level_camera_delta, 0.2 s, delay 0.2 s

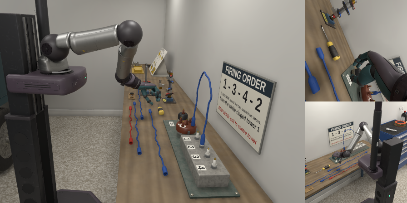R 30 413 1229, 48 86 -15, 75 -32 58, 30, tips 15 24 124, 23 69 126, 6 69 125, -10 40 66, -22 39 59. Base. Camera 1329, 1 32 95, 100 -5 0

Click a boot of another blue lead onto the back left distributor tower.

R440514593530515519499t500500500i500500500m500500500r500500499l500500499 B500500500
